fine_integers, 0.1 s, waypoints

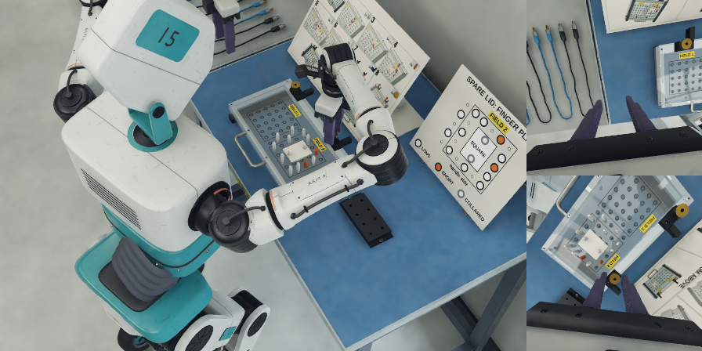R 477 -157 84, 0 0 -100, 97 23 0, 35. L 514 241 128, 0 0 -100, -36 -93 0, 56. Base. Camera -398 -762 1402, 41 40 -82, 66 -75 -4
47685,-15746,8363,19514,24586,-2,3500,51427,24149,12824,30869,-5771,-10,5552,0,0,0

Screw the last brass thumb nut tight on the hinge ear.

47638,-15659,10363,19447,24670,-63,3500,51398,24135,12839,30884,-5782,-67,5552,3,1,4
